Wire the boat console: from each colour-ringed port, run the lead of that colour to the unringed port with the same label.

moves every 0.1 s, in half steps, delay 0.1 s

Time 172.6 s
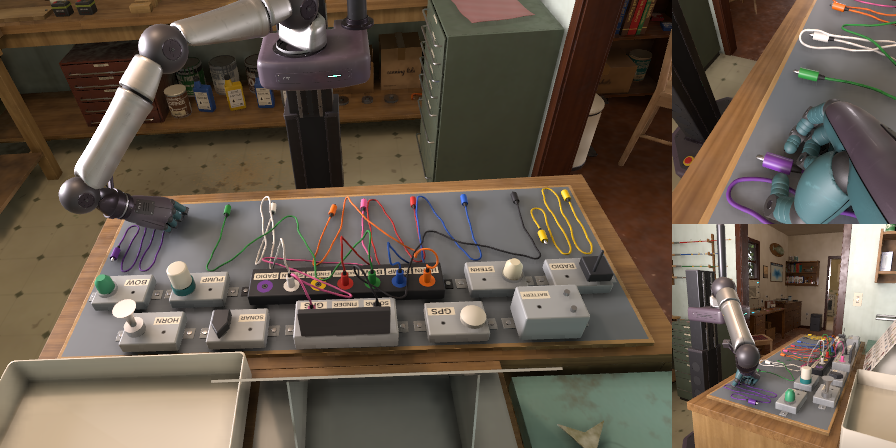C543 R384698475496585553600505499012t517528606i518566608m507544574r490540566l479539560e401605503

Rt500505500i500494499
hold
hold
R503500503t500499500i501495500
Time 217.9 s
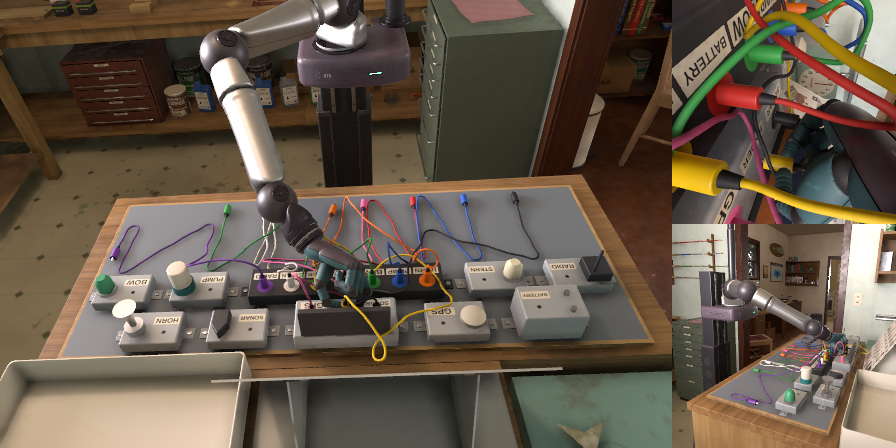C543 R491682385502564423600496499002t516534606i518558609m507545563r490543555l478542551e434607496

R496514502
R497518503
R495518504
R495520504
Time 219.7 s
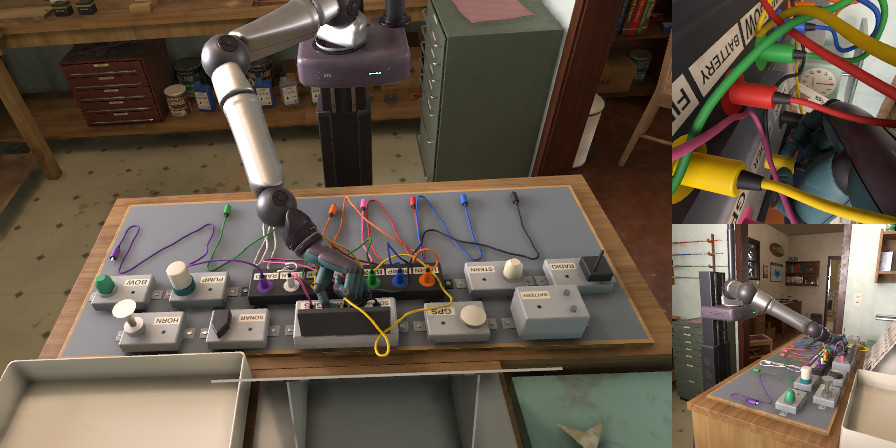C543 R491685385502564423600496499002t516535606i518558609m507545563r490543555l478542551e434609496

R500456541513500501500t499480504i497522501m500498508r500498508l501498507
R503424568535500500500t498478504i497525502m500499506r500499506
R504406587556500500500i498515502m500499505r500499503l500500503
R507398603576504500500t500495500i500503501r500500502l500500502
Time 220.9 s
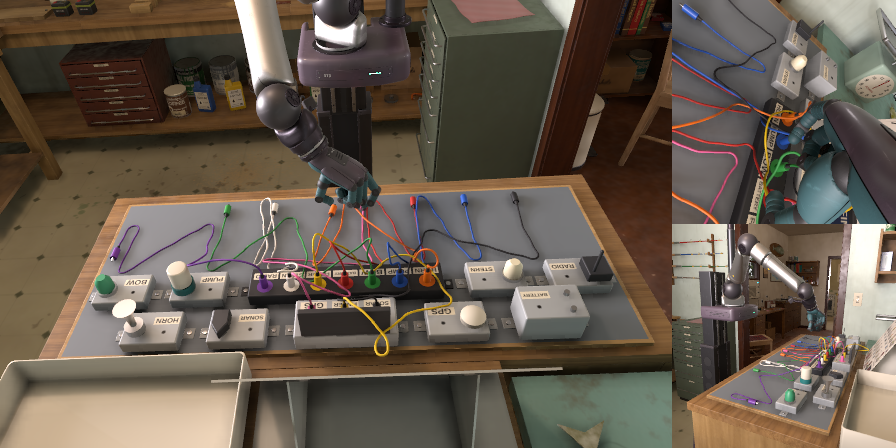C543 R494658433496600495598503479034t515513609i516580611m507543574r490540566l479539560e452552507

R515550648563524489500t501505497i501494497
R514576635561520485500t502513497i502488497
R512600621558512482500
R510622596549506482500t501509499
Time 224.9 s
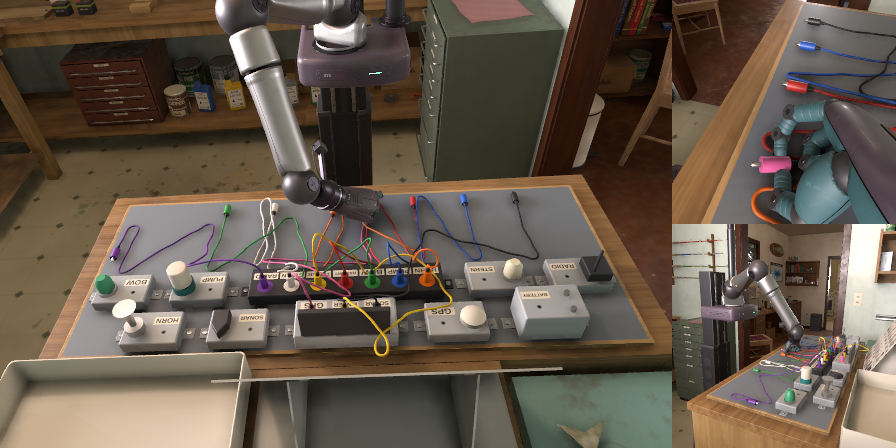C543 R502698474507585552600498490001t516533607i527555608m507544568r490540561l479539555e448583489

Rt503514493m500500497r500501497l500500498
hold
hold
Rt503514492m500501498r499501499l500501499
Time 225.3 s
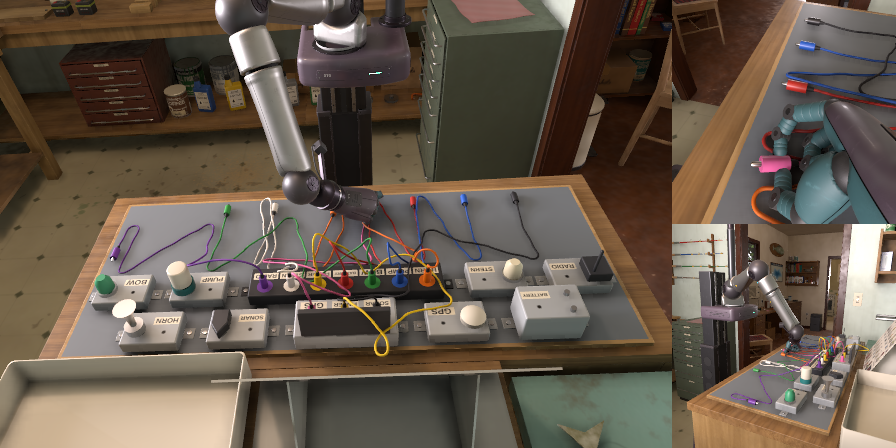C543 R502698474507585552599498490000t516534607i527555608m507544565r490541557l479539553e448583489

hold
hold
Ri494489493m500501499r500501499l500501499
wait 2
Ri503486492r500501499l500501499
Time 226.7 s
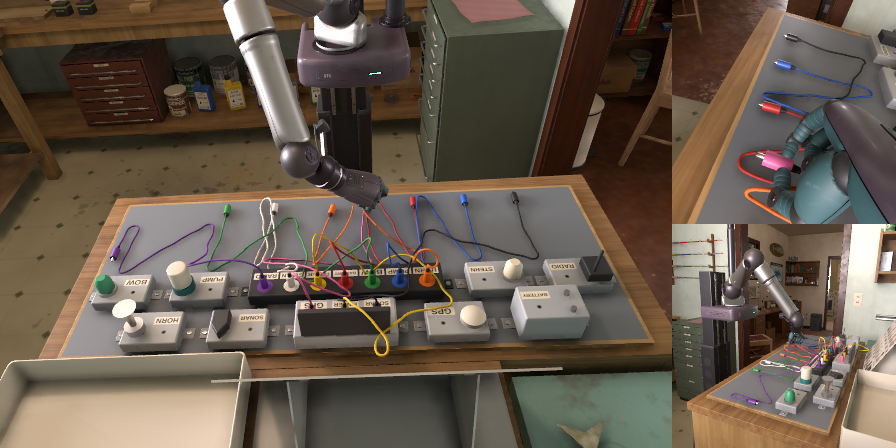C543 R505684466509593536599497484002t517534606i518557608m507545562r490543555l478542551e447569497

R545418381428540509500e494446546
R547428376431542512500
R549436370435544515500
R551446365438546518500
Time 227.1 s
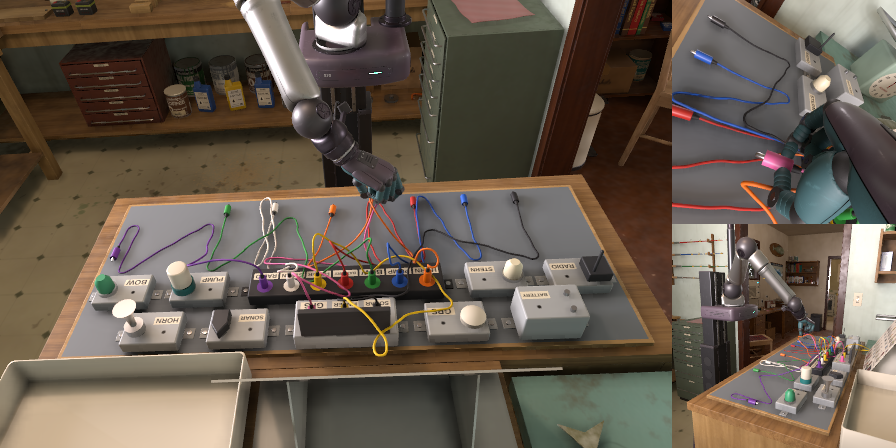C543 R512671446507600495594492466002t517534606i518557608m507545562r490543555l478542551e447558505

R554454362442548522500
R557464358446550525500
R558472356450550530500e649496432
R558484351453550537500e682510427
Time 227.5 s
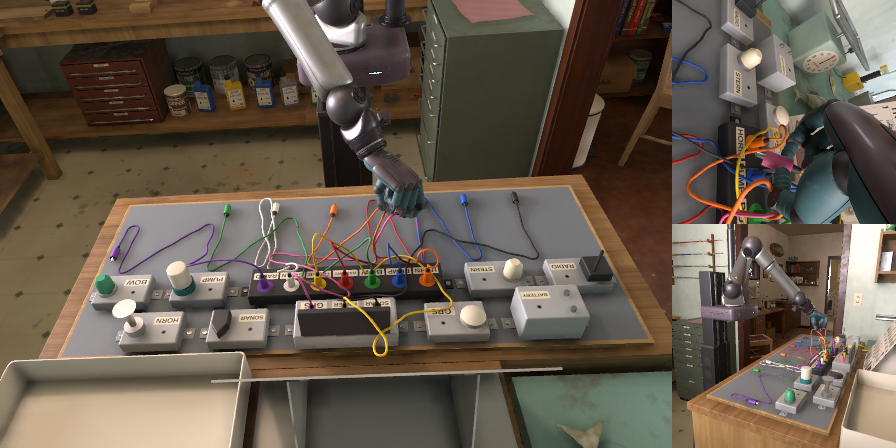C543 R519663423490593465584489446002t517534606i518557608m507545562r490543555l478542551e456555500

R558498349455550543500
R556522355458548550500
R551546365463544555500e703612431
R543576391471536554500e671644438
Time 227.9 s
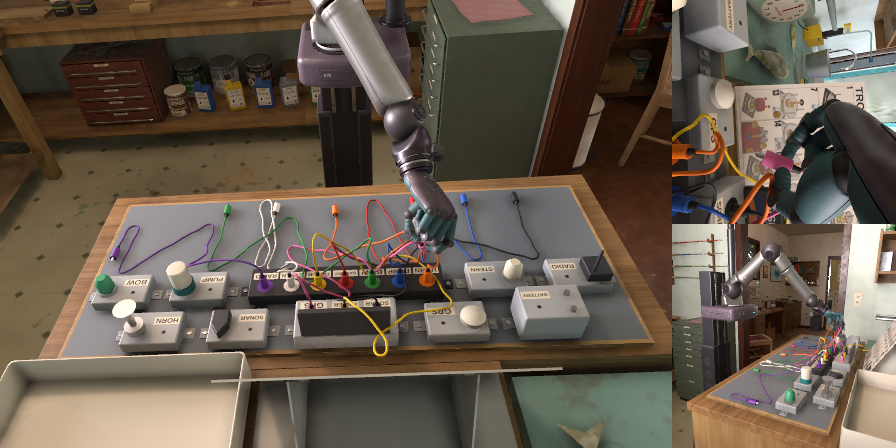C543 R526662398460577451569490428002t517534606i518557608m507545562r490543555l478542551e485559489

R528602418479528548500
R514606451486518534500
R504592474
R501560491
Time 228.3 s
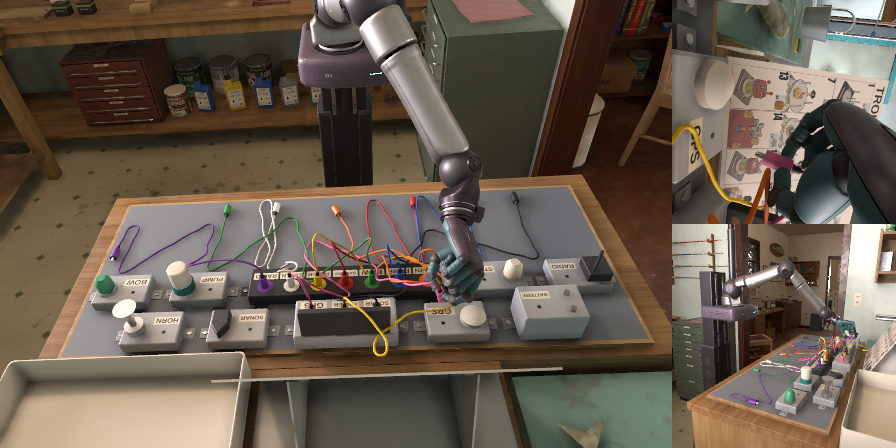C543 R531674383433557452557497418002t517534606i518557608m507545562r490543555l478542551e508581480

R499532498
hold
hold
hold
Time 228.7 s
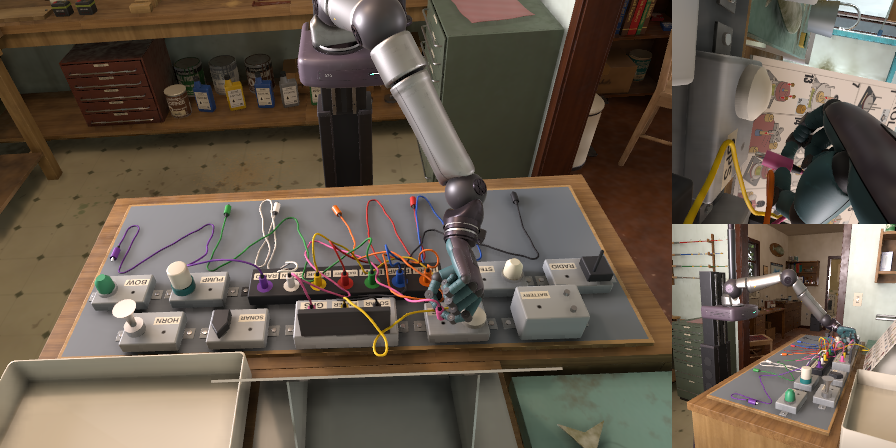C543 R531682381431553452556497417002t517534606i518557608m507545562r490543555l478542551e512589479

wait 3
R496498502
hold
hold
R500502504t502516491i503484490
R504506505t502519489i504482488
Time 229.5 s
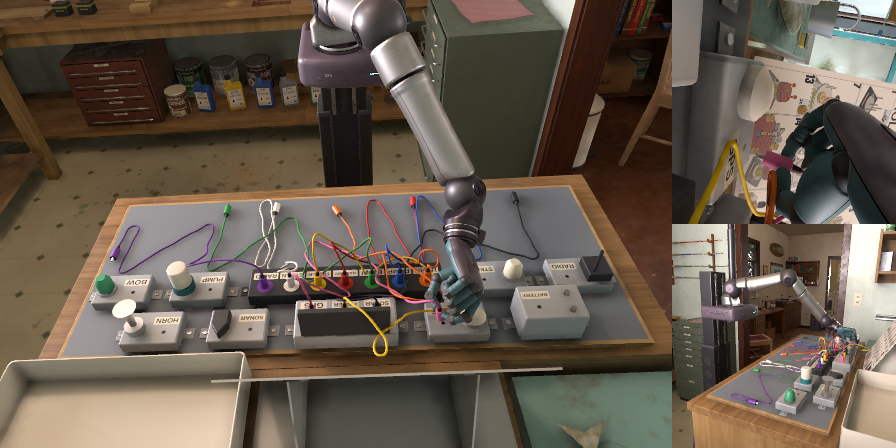C543 R531682381431553452556497417002t517534606i518557608m507545562r490543555l478542551e512589478

R504508505
R502508504
R499508503
R499508503
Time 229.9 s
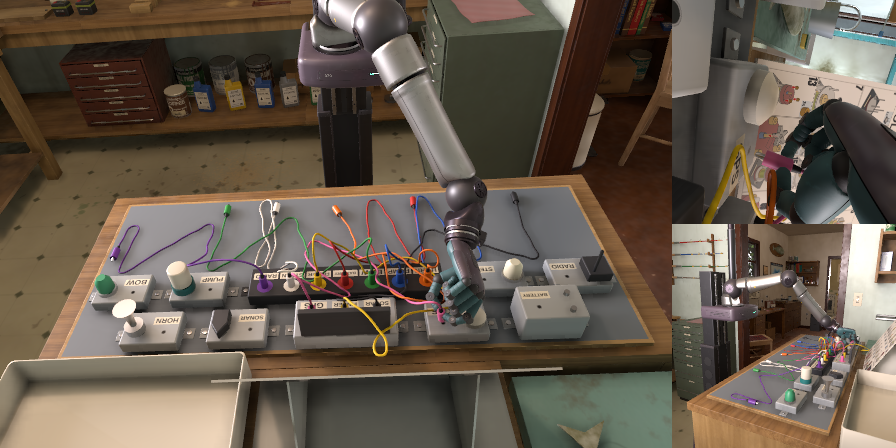C543 R532683381431554452556497417002t517534606i519557608m507545562r490543555l478542551e513590478

R499508503
R499508503
R500506504
R502504506
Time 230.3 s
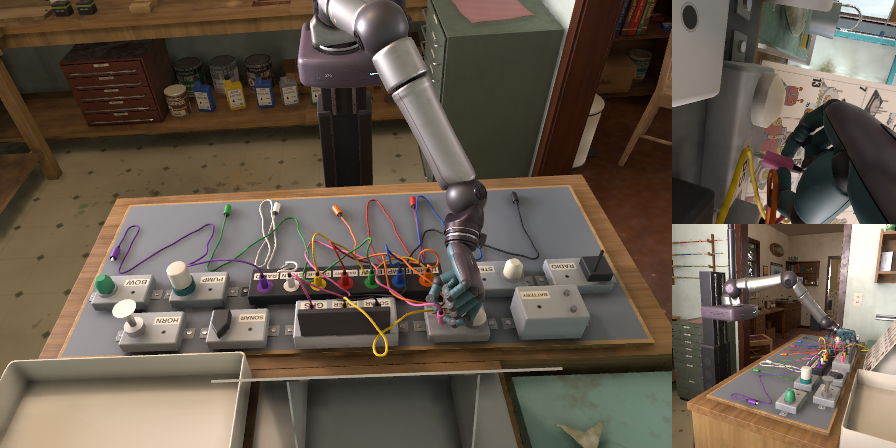C543 R532685381431553452556497417002t517534606i519557608m507545562r490543555l478542551e513591478

R506504508
R507504510
R507504512
R507504510
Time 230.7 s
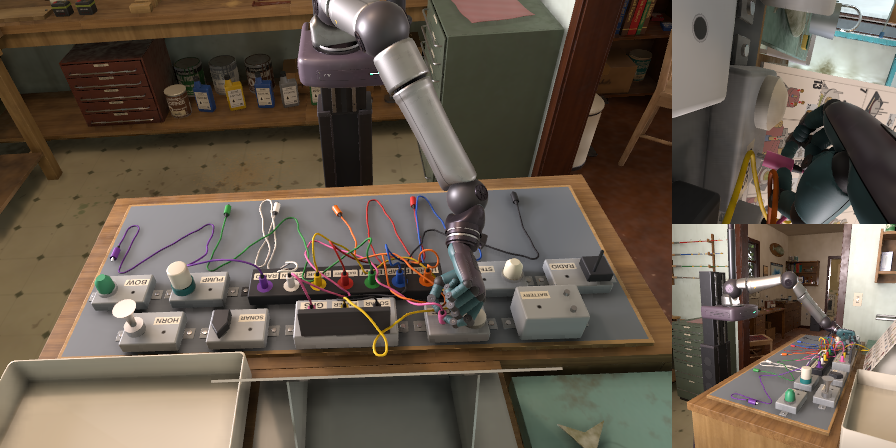C543 R532685382431553452556497417002t516534606i518557608m507545562r490543555l478542551e513592478

hold
R503504507
hold
hold
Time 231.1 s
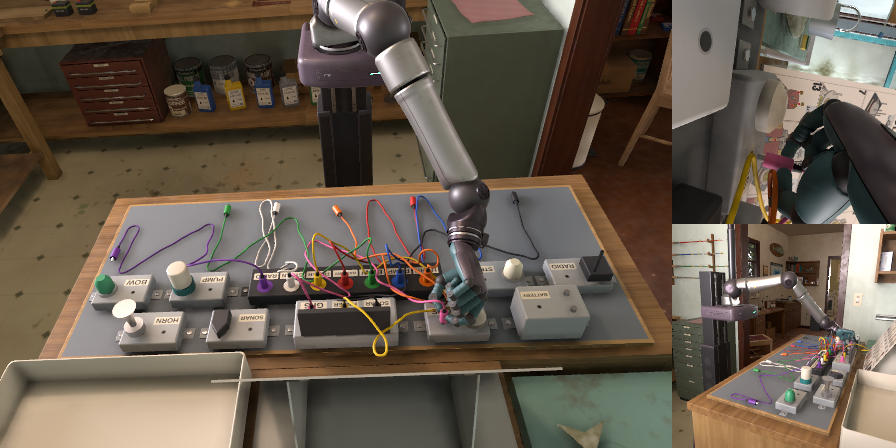C543 R533685383431553451556497417002t516534606i518557608m507545562r490543555l478542551e514592478

R501504506t504523485i505478484
R499506507t505524485i506477483
R498510505
R499514507t505524484
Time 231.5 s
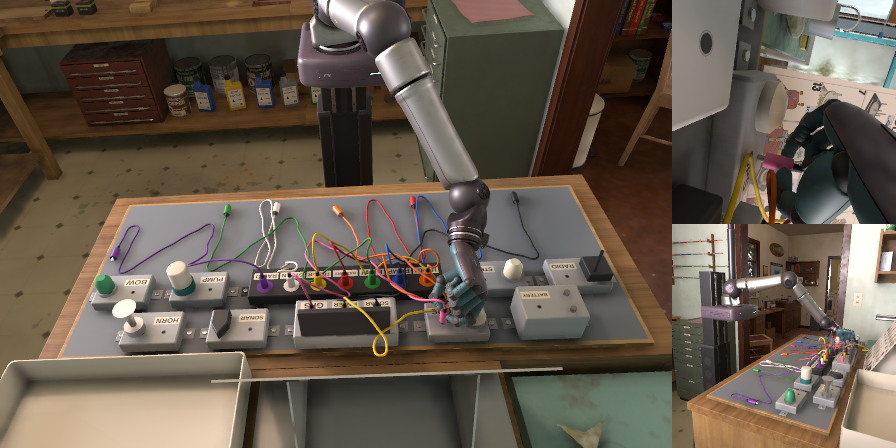C543 R533685383430553451556497417002t516535606i518557608m507545562r490543555l478542551e514592478

R499518507
R499520507
R499524509
R499524509
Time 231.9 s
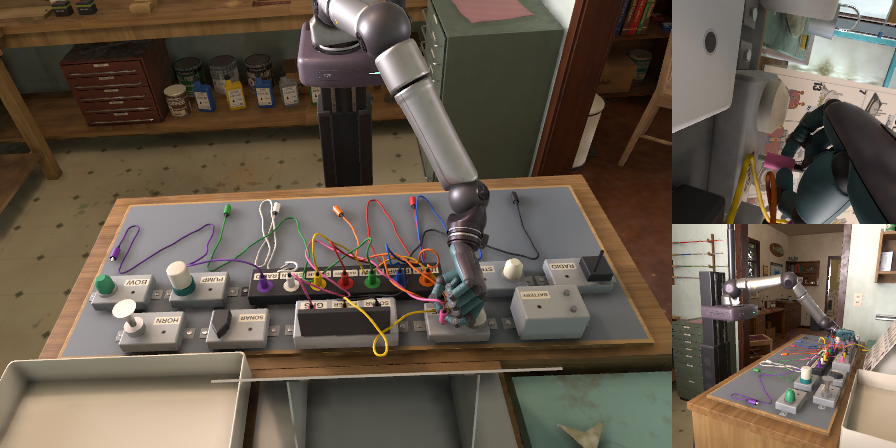C543 R533686382431553451556496417002t516535606i518558609m507545562r490543555l478542551e514593478

R500526511
R500528511
R501530513
R501534513
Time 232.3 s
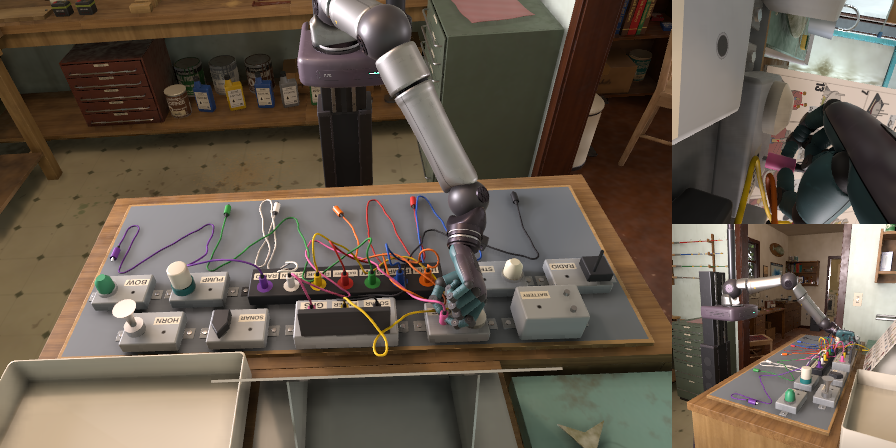C543 R533687382431553451555496417002t514535606i518558609m507545562r490543555l478542551e514594478

R498498501500500500500
R497490499
hold
hold
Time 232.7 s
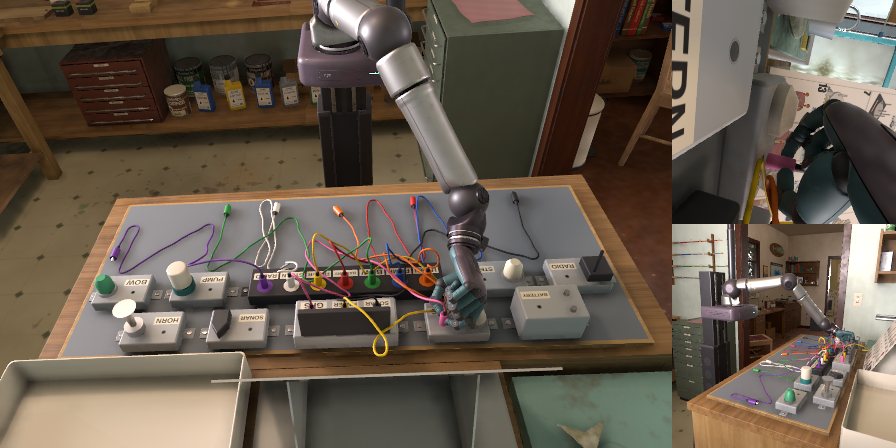C543 R533688383431553451555496417002t515535606i518558609m507545562r490543555l478542551e515594478

hold
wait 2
R496496502t504517490i504484489m500499503r500499502l501499502
Rt502504497i501497496m500498507r500498506l501499503
Rt501495501i499506499m499500508r500497507l501498507
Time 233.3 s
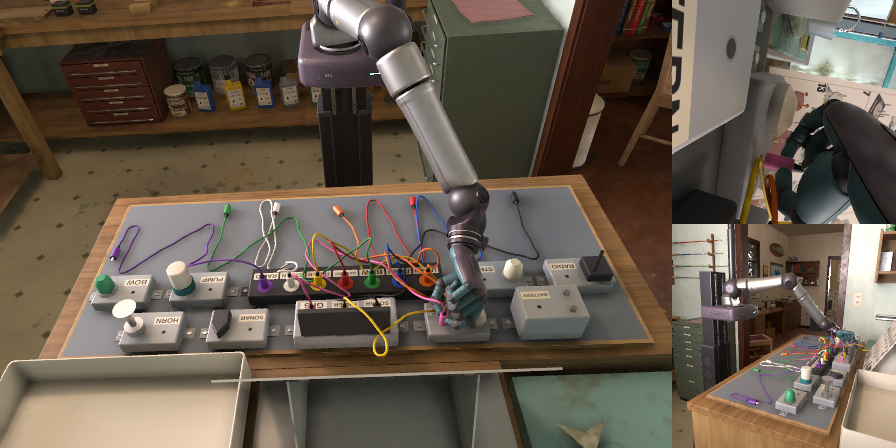C543 R533687382431553451556496417002t516535606i518557609m507545563r490543556l478542551e515594478

Rt501494501i499507499m499500506r500499508l500499504
Rt501494502i499507500m500500502
Rt501497500i500503500m500500502r500500502l500500502
Rt500500499m500500502r500500501
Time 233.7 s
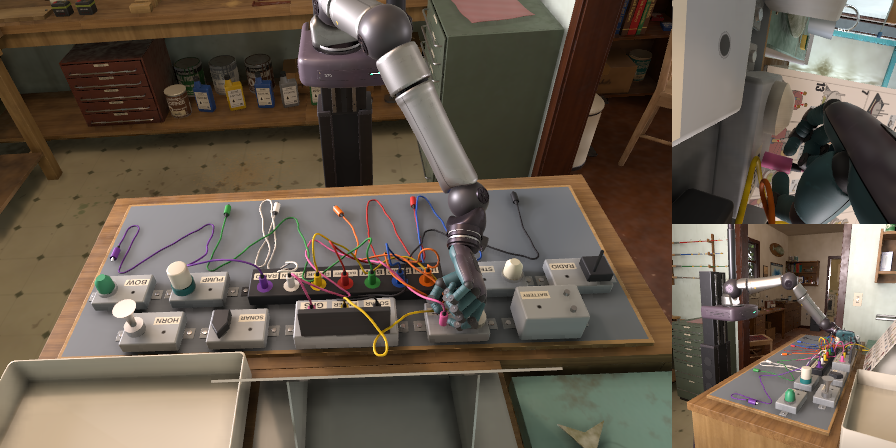C543 R533687382431553451556496417010t517529607i518564608m506544571r490540565l478540556e515593478

Rt500501499i500499500
Rm500500502l500500501
R497500503
hold
Rm500500501
R497498503l501499501
hold
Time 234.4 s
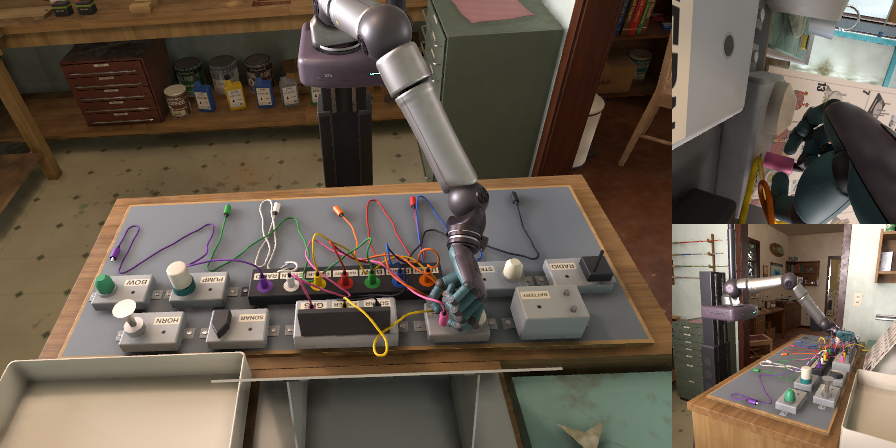C543 R533687382431553451555496417010t518529606i518565608m506544574r490540566l478540559e515594478

hold
hold
R503472507503500497500t499489501i499512500
R504442514505500491500t498485503i498515503m500499501
R498402525516500476500t498486503
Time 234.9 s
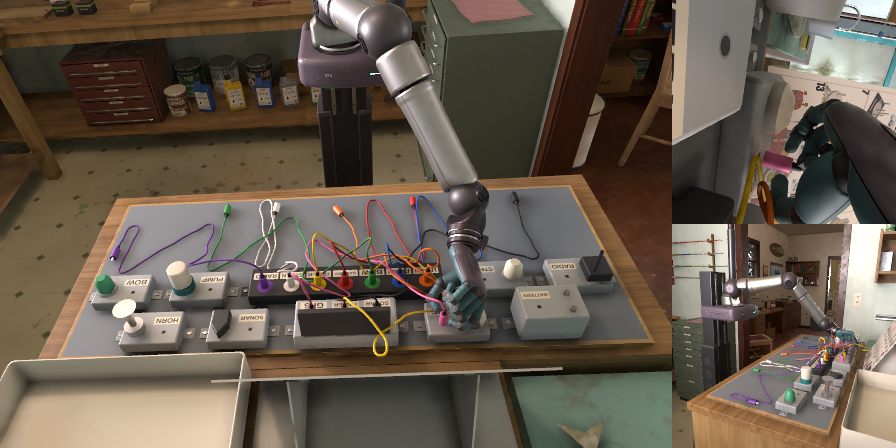C543 R533686383431554452555496417019t517524607i517571608m506544574r490540566l479539560e514593478

R485380537525500461500
R464368552535498448500t499497500m500500499e382344539
R445370569536496441500e360346555
R425382584535492439500
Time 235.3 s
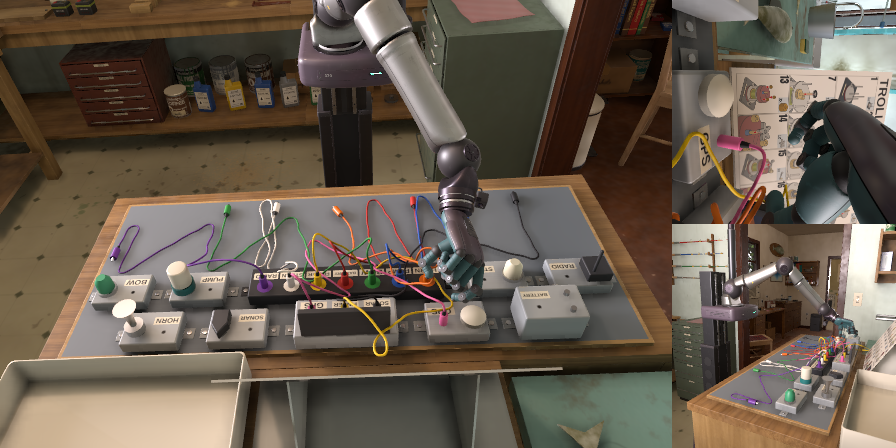C543 R531669389444572460555496416033t515513609i516580611m506543575r490540566l479539560e504573482

R410396595530488442500
R397414605521482448500
R388430610514478455500
R380450616511474460500
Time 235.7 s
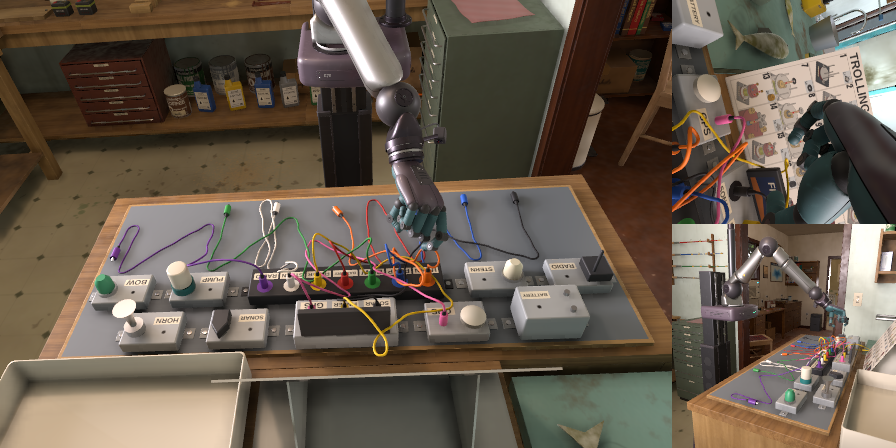C543 R519653403471591469559491420033t515513609i516580611m506543574r490540566l479539560e481552495

R376464618510472463500
R374478617509468466500e347490611
R374488617509464466500t501505497i501495497e375496605
R374500617510460467500t502512497i501489497e410496590
